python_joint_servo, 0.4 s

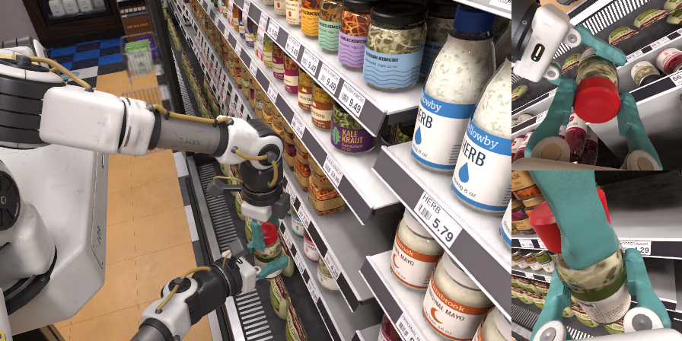R joints 101 133 30 117 107 27 -79, 413 -58 68, 90 40 -18, 41 -91 0, 54. L joints -81 76 -63 99 -101 -62 124, 410 -59 129, -1 0 -100, 70 71 0, 41. Torso joints 842. Camera 296 -539 649, 17 78 -61, 96 -28 -8
right.servo_j([1.767, 2.322, 0.532, 2.048, 1.868, 0.464, -1.374])
right.gripper.move(0.054)
left.servo_j([-1.419, 1.331, -1.094, 1.728, -1.759, -1.078, 2.159])
left.gripper.move(0.041)
torso.move(0.842)

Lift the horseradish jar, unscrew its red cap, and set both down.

right.servo_j([1.776, 2.370, 0.484, 2.053, 1.915, 0.626, -1.450])
right.gripper.move(0.044)
left.servo_j([-1.418, 1.330, -1.093, 1.723, -1.767, -1.074, 2.919])
left.gripper.move(0.031)
